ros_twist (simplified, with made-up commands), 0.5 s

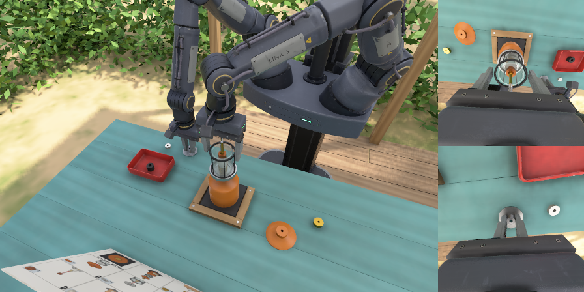R 439 -270 18, 0 0 -100, 21 -98 0, 17. L 532 -45 221, 0 0 -100, 21 -98 0, 78. Base. Camera 894 230 710, -55 -43 -72, -59 81 -4

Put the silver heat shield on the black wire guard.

right_twist: {linear: {x: 0.000, y: 0.000, z: 0.031}, angular: {x: 0.00, y: 0.00, z: 0.00}}
right_gripper: {position: 0.013}
left_twist: {linear: {x: 0.001, y: 0.001, z: 0.039}, angular: {x: 0.00, y: 0.00, z: 0.00}}
left_gripper: {position: 0.082}
cmd_vel: {linear: {x: 0.000, y: 0.000}, angular: {z: 0.000}}
